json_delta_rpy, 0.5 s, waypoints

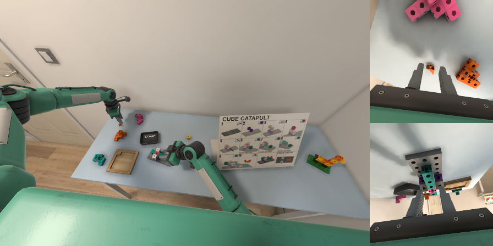R 439 155 846, 17 75 -64, -97 23 0, 32. L 657 490 830, 0 0 -100, -93 -36 0, 32. Base. Head 6 50. Camera 131 11 1487, 64 7 -77, 11 -99 0

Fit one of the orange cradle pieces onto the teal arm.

{"right": {"position": {"x": 0.2, "y": 0.1, "z": -0.2}}, "left": {"position": {"x": 0.8, "y": 1.3, "z": -33.1}, "rotation": {"roll": -0.6, "pitch": 0.4, "yaw": -0.5}}}
